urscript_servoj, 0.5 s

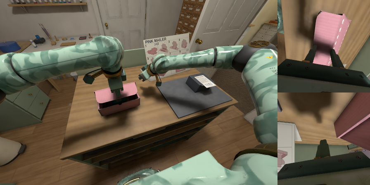R joints 105 46 -113 99 75 -42 48, 621 -192 960, 59 30 -75, -51 86 -7, 0. L joints 102 9 -87 95 117 -113 34, 481 -23 1033, 26 1 -97, 97 1 26, 46. Torso joints 312. Base. Head -18 47. Camera 151 -25 1347, 65 -21 -73, -31 -95 0
servoj([1.8337, 0.8084, -1.9751, 1.7309, 1.3057, -0.7341, 0.8310]) # right
rq_move(255) # right
servoj([1.7880, 0.1551, -1.5212, 1.6657, 2.0410, -1.9749, 0.5861]) # left
rq_move(149) # left
set_torso([0.312])
set_base([0.000, 0.000, 0.0000])
set_head([-0.3155, 0.8204])

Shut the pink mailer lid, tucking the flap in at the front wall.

servoj([1.7154, 0.3391, -1.7869, 0.9512, 2.3050, -1.3451, 0.0192]) # right
servoj([1.7661, 0.1629, -1.5302, 1.6803, 2.0168, -1.9612, 0.5920]) # left
rq_move(148) # left
